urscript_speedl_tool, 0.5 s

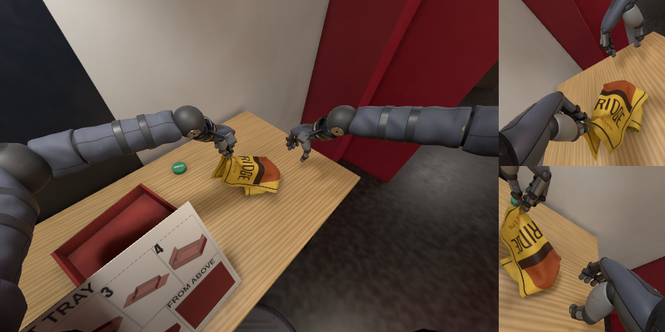R 164 485 487, 0 100 1, -47 -1 88, 50, tips 15 14 124, 21 79 125, 4 80 125, -13 80 122, -27 82 110. L -75 471 467, 1 100 1, -49 2 -87, 0, tips 16 -41 125, 24 -54 127, 4 -51 125, -13 -47 122, -28 -49 109. Base. Head 0 49. Camera 1440, 0 75 66, 100 0 0

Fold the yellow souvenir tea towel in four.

speedl(in_tool([0.029, -0.024, -0.032, 0.01, 0.01, 0.24]), a=5) # right
rq_move(122) # right
set_thumb([0.000, 0.000, 0.000]) # right
set_index([0.000, 0.000, 0.000]) # right
set_middle([0.000, 0.000, 0.000]) # right
set_ring([0.000, 0.000, 0.000]) # right
set_little([0.000, 0.000, 0.000]) # right
speedl(in_tool([-0.058, -0.049, 0.085, 0.16, 0.00, -0.06]), a=5) # left
rq_move(255) # left
set_thumb([0.000, 0.000, 0.000]) # left
set_index([0.000, 0.000, 0.000]) # left
set_middle([0.000, 0.000, 0.000]) # left
set_ring([0.000, 0.000, 0.000]) # left
set_little([0.000, 0.000, 0.000]) # left
set_base([0.000, 0.000, 0.000])
set_head([0.00, 0.00])
